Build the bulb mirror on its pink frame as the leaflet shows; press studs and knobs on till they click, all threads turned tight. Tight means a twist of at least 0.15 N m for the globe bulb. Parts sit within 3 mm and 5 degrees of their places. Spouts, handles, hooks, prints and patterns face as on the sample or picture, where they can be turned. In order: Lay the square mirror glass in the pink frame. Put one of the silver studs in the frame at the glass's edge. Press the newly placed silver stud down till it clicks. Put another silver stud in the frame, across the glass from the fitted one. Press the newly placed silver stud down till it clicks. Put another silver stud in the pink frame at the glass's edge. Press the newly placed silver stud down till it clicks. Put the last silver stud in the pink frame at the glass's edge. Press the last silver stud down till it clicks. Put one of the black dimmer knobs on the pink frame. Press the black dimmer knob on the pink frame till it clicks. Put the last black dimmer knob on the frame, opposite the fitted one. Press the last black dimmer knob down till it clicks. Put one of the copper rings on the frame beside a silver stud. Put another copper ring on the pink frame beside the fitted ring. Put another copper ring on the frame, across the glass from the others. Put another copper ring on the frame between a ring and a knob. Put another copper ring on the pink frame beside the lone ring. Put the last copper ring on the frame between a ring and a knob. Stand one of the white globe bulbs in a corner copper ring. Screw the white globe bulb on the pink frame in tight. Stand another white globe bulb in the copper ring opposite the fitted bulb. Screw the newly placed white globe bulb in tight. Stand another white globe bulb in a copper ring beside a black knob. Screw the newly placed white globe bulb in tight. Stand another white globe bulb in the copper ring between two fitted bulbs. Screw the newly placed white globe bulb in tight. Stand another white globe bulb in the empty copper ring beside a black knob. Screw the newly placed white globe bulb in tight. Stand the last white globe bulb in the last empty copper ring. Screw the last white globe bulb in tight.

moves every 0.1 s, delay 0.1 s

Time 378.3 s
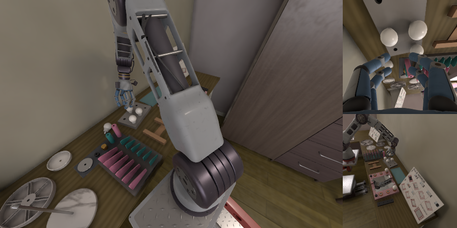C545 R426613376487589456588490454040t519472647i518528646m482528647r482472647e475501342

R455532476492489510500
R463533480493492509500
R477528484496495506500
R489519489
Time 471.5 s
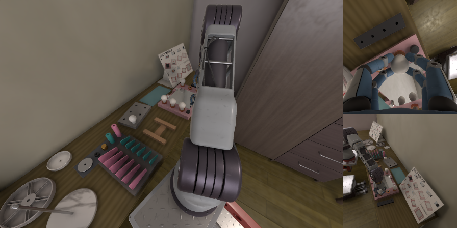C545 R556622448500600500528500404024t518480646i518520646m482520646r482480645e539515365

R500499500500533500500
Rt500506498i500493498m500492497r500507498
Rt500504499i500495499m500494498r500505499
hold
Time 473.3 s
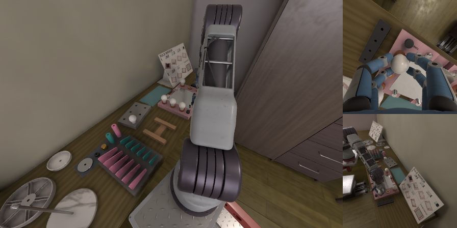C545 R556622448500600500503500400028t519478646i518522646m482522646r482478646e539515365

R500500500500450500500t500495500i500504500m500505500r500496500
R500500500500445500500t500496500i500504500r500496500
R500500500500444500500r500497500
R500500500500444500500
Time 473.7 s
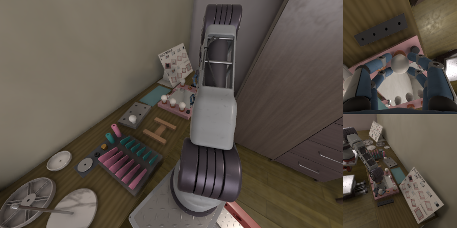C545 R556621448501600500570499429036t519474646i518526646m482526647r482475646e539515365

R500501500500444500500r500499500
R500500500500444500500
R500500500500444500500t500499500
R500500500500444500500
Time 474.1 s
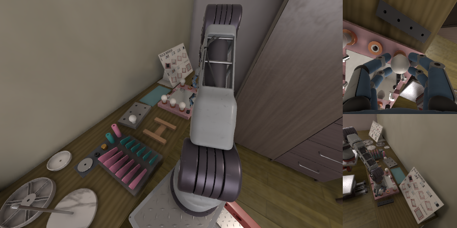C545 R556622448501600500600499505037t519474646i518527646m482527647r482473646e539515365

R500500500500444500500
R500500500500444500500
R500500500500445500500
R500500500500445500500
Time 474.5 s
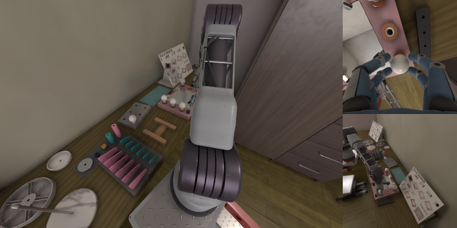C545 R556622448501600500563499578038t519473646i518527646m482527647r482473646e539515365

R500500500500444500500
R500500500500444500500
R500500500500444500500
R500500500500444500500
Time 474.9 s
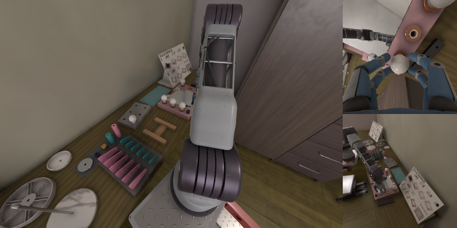C545 R556622448501600500484500599038t519473646i518527646m482527647r482473646e539515365

R500500500500444500500
R500500500500444499500
R500500500500444499500
R500500500500444500500
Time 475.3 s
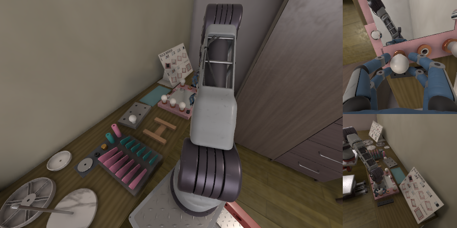C545 R556622448501600500416501554038t519473646i518527646m482527647r482473646e539515365

R500500500499444500500
R500500500500444500500
R500500500500444500500
R500500500500445500500
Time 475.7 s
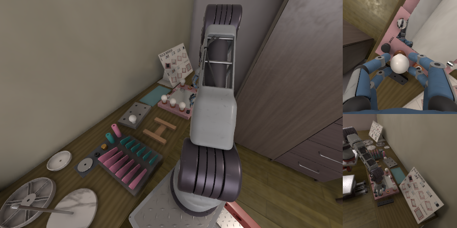C545 R556622448500600500404500473038t519473646i518527646m482527647r482473646e539515365

R500500500500445500500
R500500500500444500500
R500500500500456499500
R500500500500479499500
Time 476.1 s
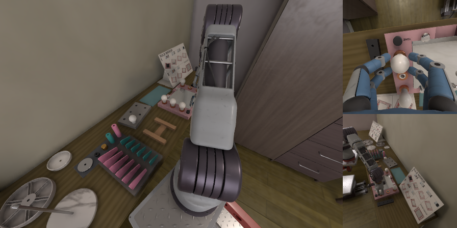C545 R556622448501600500459500409038t519473646i518527646m482527647r482473646e539515365

R500500500500495500500
R500500500
hold
Rt500503500i500497500m500497500r500503500
R500501500t500505500i500495500m500495500r500504500
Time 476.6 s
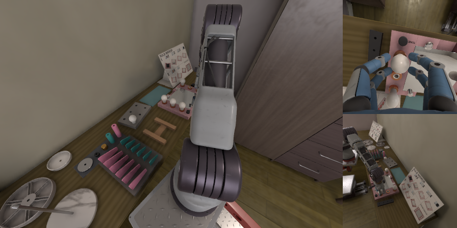C545 R556622448501600500463500407037t519473646i518526646m482526647r482474646e539515365

R500501500500501500500
R500501500500502500500t500501500i500499500m500499500r500501500
R500500500500515500500t500507498i500489497m500489497r500511497
R500500500500536500500t500515494i500477491m500477491r500522492
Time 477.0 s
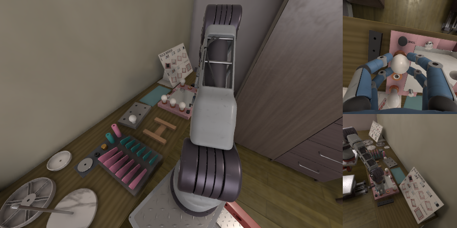C545 R556622448501600500454500411028t519478646i518522646m482522646r482478646e539515365

R500500500500550500500t500521491i500470486m500469486r500530487
R500499500500555500500t500513495i500480492m500480492r500520492
R500499500500556500500i500481493m500482493r500518493
R500499500500556500500t499510497i500483494m500484494r500517494
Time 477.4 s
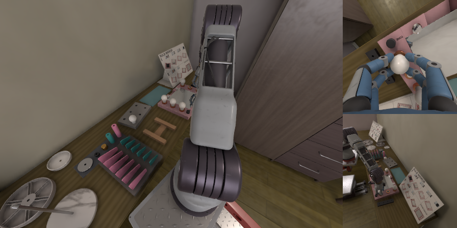C545 R556622448501600500405501470023t519480645i518519645m482519645r482480645e539516365

R500499500500556500500i500484494m500485494r500516494
R500499500500556500500t499509497i500485495r500515495
R500499500500556500500i500486495m500486495r500514495
R500499500500556500500t500508498i500487496m500487496r500513496
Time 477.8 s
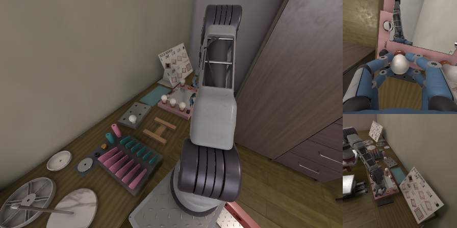C545 R556622448501600500414501551023t519480645i518519646m482519646r482480645e539516365

R500499500500556500500i500488496m500488496r500512496
R500499500500556500500t500507498i500489496m500489496
R500500500500556500500t500506498i500490497m500490497r500510497
R500500500501556500500t499505498i500492497m500492497r500508497
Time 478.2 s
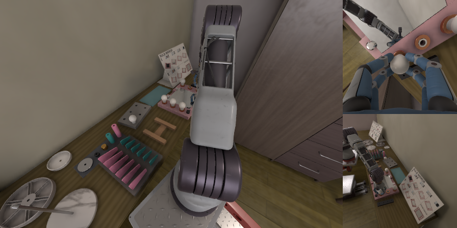C545 R556622448501600500491500600023t519480646i518520646m482519646r482480646e539516366

R500499500501556500500t499504499i500493498m500493498r500507498
R499500500500556500500t499503499i500494498m500494498r500507498
R499500500500556500500t500504499i500493498m500493498
R500500500500556500500
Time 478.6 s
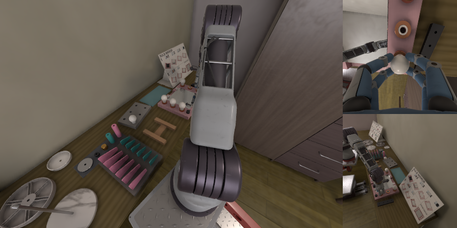C545 R556622448501600500560500580024t518480646i518520646m482520646r482480646e539516365

R500499500500556500500
R500499500500556500500
R499500500501556500500
R499500500501556500500
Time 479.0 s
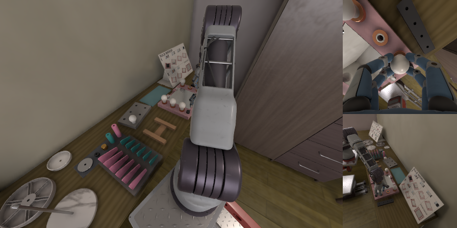C545 R556622448501600500600499508024t519480646i518520646m482520646r482480646e539516365

R500500500500556500500t500503499i500493498m500493498r500506498
R500500500500556500500i500494498
R500500500500556500500m500494498
R500500500500556500500
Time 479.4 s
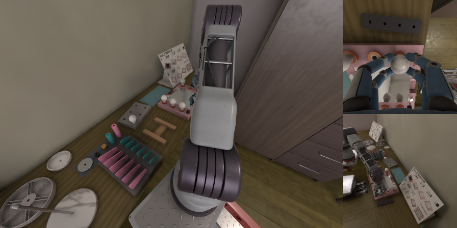C545 R556622448501600500572500431024t519480646i518520646m482520646r482480646e539516365

R500500500500556500500
R500500500500556500500
R500500500500543500500i500493498m500493498r500507498
R500500500500521500500
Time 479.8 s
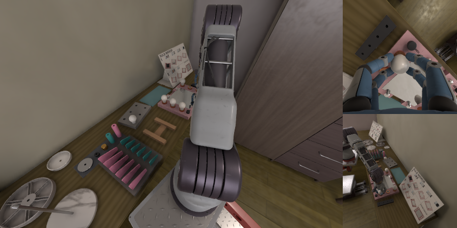C545 R556623448501600500504500400024t519480646i518520646m482520646r482480646e539516365

hold
hold
Ri500494498m500495498r500505498
R500499500500499500500t500501500i500498500m500498500r500502500
R500499500500498500500t500499500i500501500m500501500r500499500
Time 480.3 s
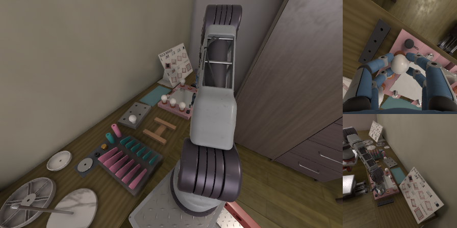C545 R556623448501600500499500400024t519480646i518520646m482520646r482480646e539516365

R500500500500494500500
R500500500500476500500t500499500i500501500m500501500r500499500
R500500500500456500500t500499500i500501500m500501500r500499500
R500500500500447500500t500496500i500503500m500503500r500497500
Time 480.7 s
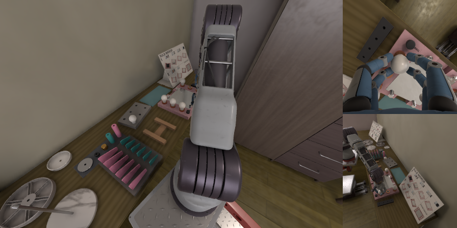C545 R556622448501600500525500403028t519478646i518522647m482521646r482478646e539515365

R500500500500445500500t500495500i500504500m500505500
R500500500500445500500t500497500i500503500
R500500500500445500500i500502500r500498500
R500500500500445500500t500499500
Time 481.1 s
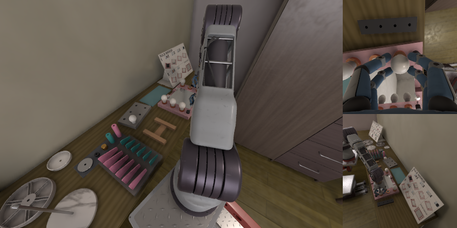C545 R556622448501600500588500453036t519474646i518526647m482526646r482475646e539516365

R500500500500445500500i500501500r500498500
R500500500500444500500
R500500500500444500500m500501500
R500500500500445500500t499500500
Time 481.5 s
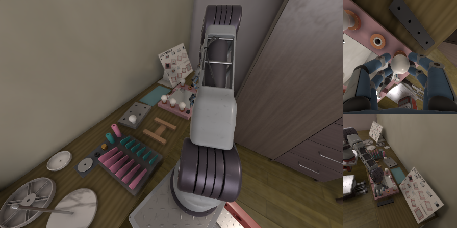C545 R556622448501600500594499534037t519473646i518527647m482527646r482473646e539516365

R500500500500445500500
R500500500500445500500
R500500500500445500500
R500500500500445500500
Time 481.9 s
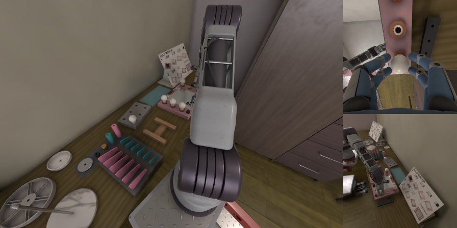C545 R556622448501600500539500592038t518473646i518527647m482527646r482473646e539516365

R500500500500445500500
R500500500500445500500
R500500500500445500500
R500500500500445500500
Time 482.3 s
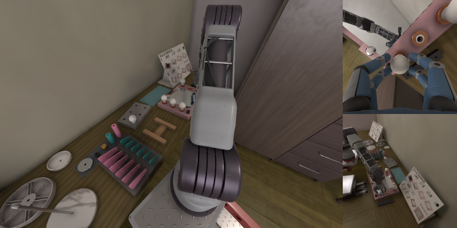C545 R556622448501600500458500591038t518473646i518527647m482527646r482473646e539516365

R500500500500449500500
R500500500500468500500
R500500500500488500500
hold
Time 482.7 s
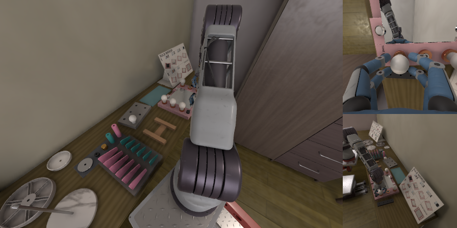C545 R556622448501600500414500552038t518473646i518527647m482527646r482473646e539516365

hold
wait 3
R500501500
hold
hold
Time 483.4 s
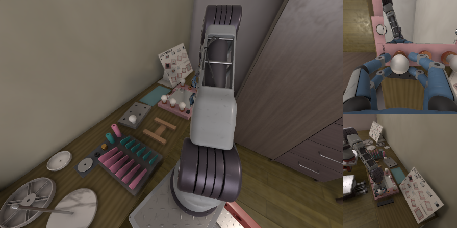C545 R555623448501600500414500551038t518473646i518527647m482527646r482473646e539516365

hold
R500499500t500503500i500496500m500497500r500503500
R500499500500501500500t500504500i500495500m500496500r500504500
R500499500500502500500i500495500m500496500
R500500500500506500500t500504500i500496500m500496500r500504500
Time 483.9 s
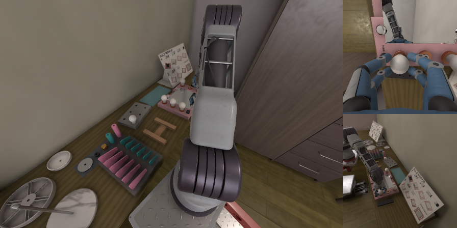C545 R555622448501600500416500554029t518477646i518522647m482524646r482476646e539516365

R500500500500522500500t500501500i500499500m500499500r500501500
R500500500500540500500t500509497i500486495m500487496r500513496
R500500500500549500500t500518493i500473488m500474489r500526489
R500500500500551500500t500523490i500466483m500467484r500533484
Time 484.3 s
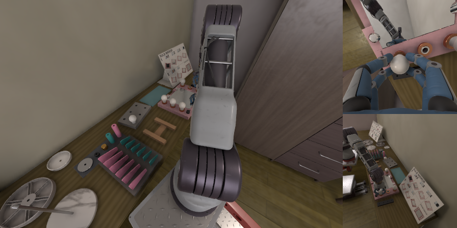C545 R555623448501600500452500587023t518480645i518519646m482520645r482480645e539516365

R500499500500551500500t500517493i500474488m500475489r500526489
R500499500500551500500t500514495i500477490m500478491r500523491
R500499500500551500500i500476490m500477491
R500499500500551500500t500515494i500476489m500476490r500524490
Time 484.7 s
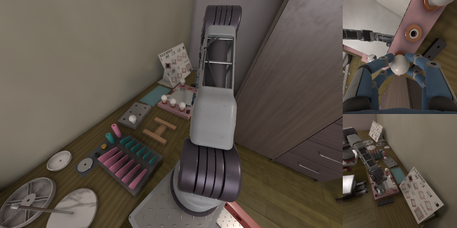C545 R555623448501600500526500597021t519481645i518518646m482519645r482480645e539516366

R500499500500550500500
R500499500500550500500t500513494i500478490m500479491r500522491
R500499500500551500500t499512495i500479491m500480492r500520492
R500499499500551500500i500480492m500481493r500519493
